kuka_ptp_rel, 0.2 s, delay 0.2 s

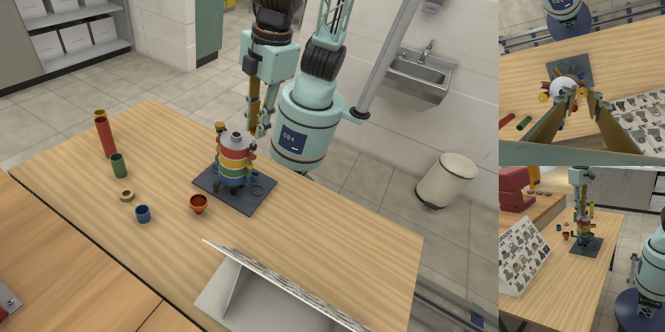R joints -2 11 125 0 44 -157, 558 20 310, 0 0 -100, 35 94 0, 29. Torso joints 83. Base. Camera 1129 304 774, -64 -32 -70, -54 83 11

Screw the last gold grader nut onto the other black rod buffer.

PTP_REL {A1 0.02, A2 0.44, A3 0.47, A4 0.00, A5 -0.91, A6 -0.02}
GRIP(17.5)
